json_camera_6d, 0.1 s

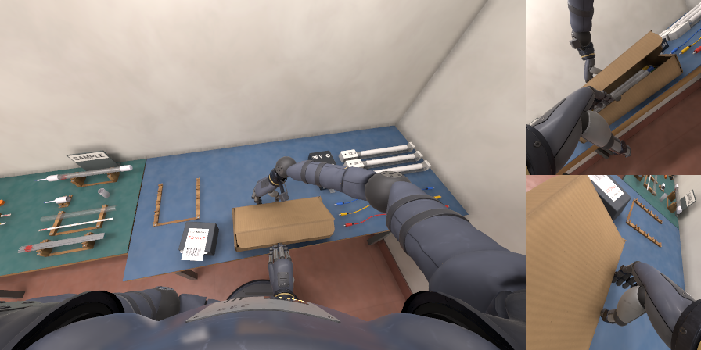R 23 111 827, 23 57 79, -97 14 18, 57, tips 14 11 124, 21 82 125, 4 84 125, -13 85 122, -27 87 109. L 75 312 689, 2 16 99, 3 99 -16, 96, tips 15 9 124, 21 -102 125, 4 -102 125, -12 -102 122, -28 -100 105. Base. Head 0 56. Camera 1592, 0 -57 -82
{"right": {"position": [0.023, 0.111, 0.827], "rotation": [0.012, 0.808, -0.589, -0.973, 0.144, 0.178], "gripper": 0.057, "thumb": [0.014, 0.011, 0.124], "index": [0.021, 0.082, 0.125], "middle": [0.004, 0.084, 0.125], "ring": [-0.013, 0.085, 0.122], "little": [-0.027, 0.087, 0.109]}, "left": {"position": [0.075, 0.312, 0.689], "rotation": [0.999, -0.035, -0.010, 0.033, 0.987, -0.158], "gripper": 0.096, "thumb": [0.015, 0.009, 0.124], "index": [0.021, -0.102, 0.125], "middle": [0.004, -0.102, 0.125], "ring": [-0.012, -0.102, 0.122], "little": [-0.028, -0.100, 0.105]}, "base": [0.000, 0.000, 0.000], "head": [0.001, 0.970]}

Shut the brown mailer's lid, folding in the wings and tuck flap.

{"right": {"position": [0.023, 0.113, 0.827], "rotation": [0.015, 0.807, -0.590, -0.973, 0.147, 0.176], "gripper": 0.058, "thumb": [0.016, 0.011, 0.124], "index": [0.021, 0.083, 0.125], "middle": [0.004, 0.083, 0.125], "ring": [-0.013, 0.084, 0.122], "little": [-0.027, 0.086, 0.109]}, "left": {"position": [0.078, 0.300, 0.711], "rotation": [0.998, -0.066, 0.007, 0.066, 0.979, -0.193], "gripper": 0.096, "thumb": [0.015, 0.011, 0.124], "index": [0.021, -0.106, 0.124], "middle": [0.004, -0.105, 0.125], "ring": [-0.012, -0.106, 0.121], "little": [-0.028, -0.103, 0.103]}, "base": [0.000, 0.000, 0.000], "head": [0.001, 0.968]}
